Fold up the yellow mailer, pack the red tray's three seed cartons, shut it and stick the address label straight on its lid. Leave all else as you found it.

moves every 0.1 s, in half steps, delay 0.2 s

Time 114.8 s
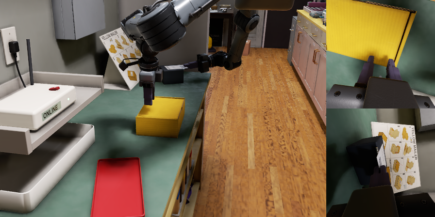C521 R530621721404513475488401497001e601554682 L490611551500598519484518403030e501533467

R508482500
R511454494
R517432482
R511444457500502500500
R499478420500504500500e524416546
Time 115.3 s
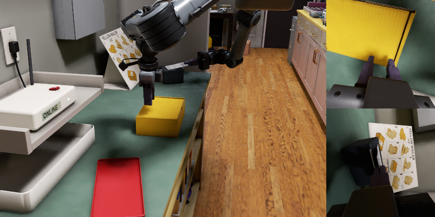C521 R531616720404513475487401496000e605547689 L489611551500598519484518403030e501533467

R489498394500506500500
R486500390500508500500
R484500397500508500500
R484500397500508500500
R485500395500508500500
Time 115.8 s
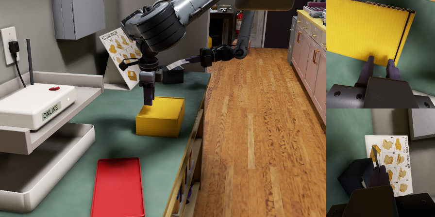C521 R531609699403514481487401497000e611526701 L489611551500598519484518403030e501533467

R486500397500508500500
R486500397498508500500
R484500397498510500500
R484500397500510500500
R486500397500508500500
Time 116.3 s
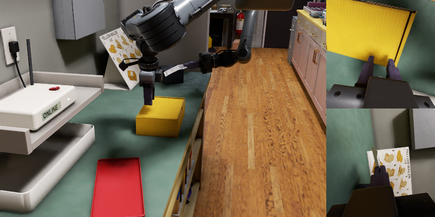C521 R526609670402514489486401498000e612530699 L489611551500598519484518403030e501533467

R486502399500508500500
R486502397500508500500e499562447
R486500397500508500500e497564441
R484500399500510500500e500564433
R486500399500510500500e500564422
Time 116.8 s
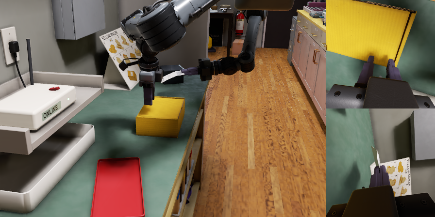C521 R522609641401514498486401500000e614545687 L489611551500598519484518403030e501533467

R485500395500510500500e503562411
R486502397500508500500e515556399
R486500399500508500500
R486500399500510500500
R484500397500510500500e511534379
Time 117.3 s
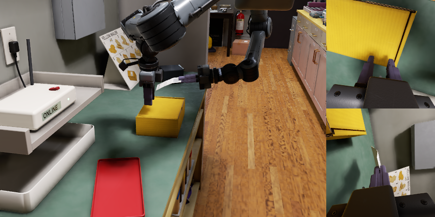C521 R518609613401514507486401501000e615562664 L489611551500598518484518403030e501533467

R484500397500508500500
R488502398500506500500
R484508399 L502500526496500501500e479496533
R485516401 L505498560490500502500e450490580
R490524435 L505498581484500503500e437480614
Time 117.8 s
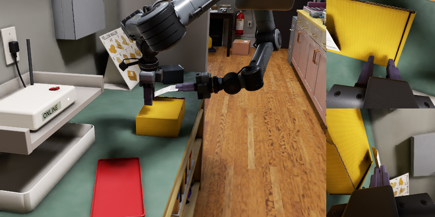C521 R514609584402514516486401501000e615571633 L490611551500598518484518403030e501533467

R497532476 L508500582484500503500e441472625
R502534500 L507514570484502503500e456470618
R504530501 L505534550484502501500e471476604
R504520499 L502530528488500503500e487484570
R502508500
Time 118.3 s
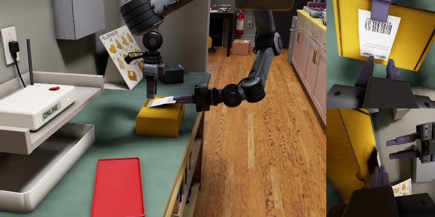C521 R512616570402513516487401501000e611572616 L491612570497600506483505402030e487527495

hold
hold
L502518502e497496505
L502534502500500498500e496494511
L500530500e500500508
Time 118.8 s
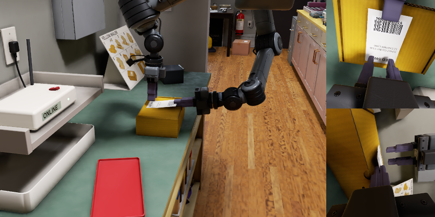C521 R513619570402514516487401502000e610572615 L491616573496600501483500401030e485525504

R500500500500500500514 L498520498e502504502
R500498498 L500512500
R500496498500502500500 L500510500
R502496498
R502494500
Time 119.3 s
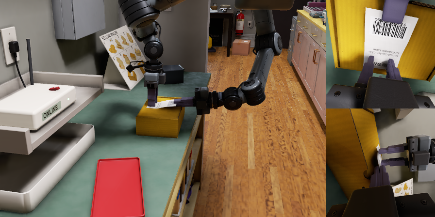C521 R512619570402514516486401502000e610572615 L491622573497600501483500401030e485525506

R502494500
R504496499
R514496499
R528498496e526492498
R543500493e541486489
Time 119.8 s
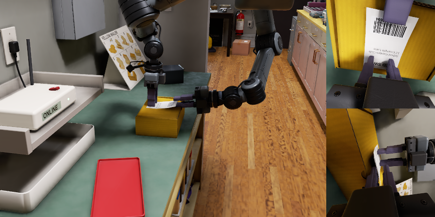C521 R513617569402514516486401502014e611572615 L491622574497600500483500401030e485525506

R549508491
R532526495
R506538501 L505508497
R493528504 L522510495
R490510500 L541510491
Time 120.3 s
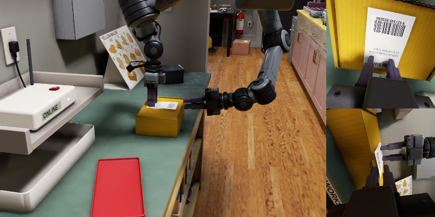C521 R522620568402514516486401502014e617569612 L491622574497600500483500401030e485525506

L553510489
L559510489
L563512488
L559510489
L557510490e501504506
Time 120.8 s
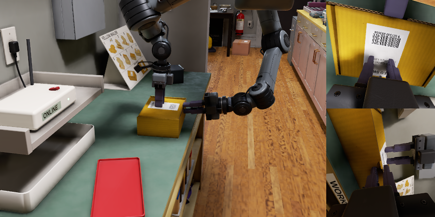C521 R521623568402514516486401502014e616569610 L500622572496600501483500401030e486527505

L551510491e496494511
L535510492e498496509
R498498502500500500540 L527504494500500498530e500502502
R527488500500500500540 L517474492e486472503
R556478504500500500540e548484514 L508438488e471426508
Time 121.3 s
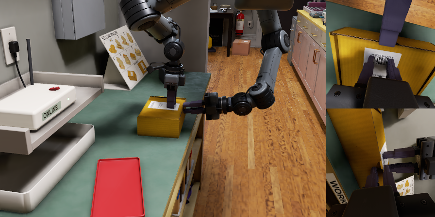C521 R521623568402514516486401502014e616569610 L510622570495600501483500401030e486527507

R558468524500500500540e563478535 L497430468500500498500e469414488
R542460550500500500540e554484562 L496442444e480436455
R528456563500500502537 L495450431e490450435
R521460561 L496456433e492440442
R512476538 L499474457e496456472
